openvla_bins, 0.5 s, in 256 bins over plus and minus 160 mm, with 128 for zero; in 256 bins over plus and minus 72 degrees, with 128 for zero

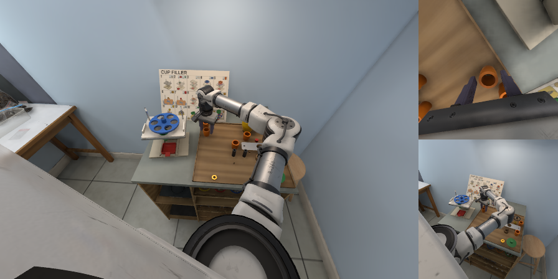R -15 -55 794, 0 67 74, -90 -33 30, 53. Base. Camera 1400, 0 -67 -74

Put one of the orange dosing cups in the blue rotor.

128 129 129 128 128 128 70 128 128 128
